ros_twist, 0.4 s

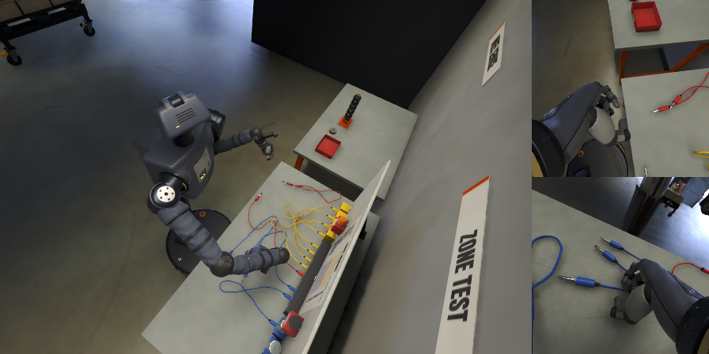R 451 -209 1, -10 -23 -97, -92 39 0, 14, tips 17 26 107, 17 68 108, 6 43 74, -10 40 65, -22 39 59. L 364 374 138, 44 -42 -79, -9 -90 43, 14, tips 17 -27 107, 17 -67 108, 6 -44 74, -10 -40 66, -21 -39 59. Base. Camera 482 -579 1311, -8 57 -82, 95 29 11

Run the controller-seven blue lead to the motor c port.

right_twist: {linear: {x: 0.000, y: 0.000, z: 0.016}, angular: {x: 0.00, y: 0.00, z: 0.00}}
right_gripper: {position: 0.015}
right_thumb: {thumb_x: 0.000, thumb_y: 0.000, thumb_z: 0.000}
right_index: {index_x: 0.000, index_y: 0.000, index_z: 0.000}
right_middle: {middle_x: 0.000, middle_y: 0.000, middle_z: 0.000}
right_ring: {ring_x: 0.000, ring_y: 0.000, ring_z: 0.000}
right_little: {little_x: 0.000, little_y: 0.000, little_z: 0.000}
left_twist: {linear: {x: 0.000, y: 0.000, z: 0.000}, angular: {x: 0.00, y: 0.00, z: 0.00}}
left_gripper: {position: 0.014}
left_thumb: {thumb_x: 0.000, thumb_y: 0.000, thumb_z: 0.000}
left_index: {index_x: 0.000, index_y: 0.000, index_z: 0.000}
left_middle: {middle_x: 0.000, middle_y: 0.000, middle_z: 0.000}
left_ring: {ring_x: 0.000, ring_y: 0.000, ring_z: 0.000}
left_little: {little_x: 0.000, little_y: 0.000, little_z: 0.000}
cmd_vel: {linear: {x: 0.000, y: 0.000}, angular: {z: 0.000}}
